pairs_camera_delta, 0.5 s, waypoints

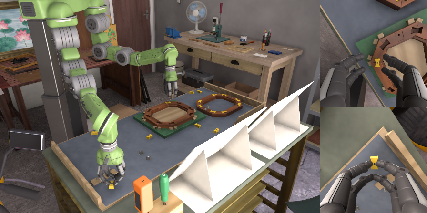R -177 275 983, 2 89 46, -100 1 3, 5, tips 18 -8 146, 18 13 146, -18 4 144, -18 -6 143. L 63 -76 1556, 4 89 45, 24 43 -87, 41, tips 18 29 147, 18 -29 146, -18 -28 147, -18 28 147. Base. Camera 1633, -2 -89 -46

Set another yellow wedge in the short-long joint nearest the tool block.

R: position x=+56 y=-82 z=+66 rotation rx=+0.3 ry=+14.3 rz=+7.4 grip=-5 thumb thumb_x=+0 thumb_y=+14 thumb_z=-6 index index_x=+0 index_y=-20 index_z=-9 middle middle_x=+0 middle_y=-14 middle_z=-7 ring ring_x=+0 ring_y=+14 ring_z=-7 | L: position x=+77 y=-55 z=+101 rotation rx=+0.9 ry=+17.6 rz=+9.8 grip=+1 thumb thumb_x=+0 thumb_y=+0 thumb_z=+0 index index_x=+0 index_y=+0 index_z=+0 middle middle_x=+0 middle_y=+0 middle_z=+0 ring ring_x=+0 ring_y=+0 ring_z=+0 | base forward=+0 left=+0 turn_left=+0.0
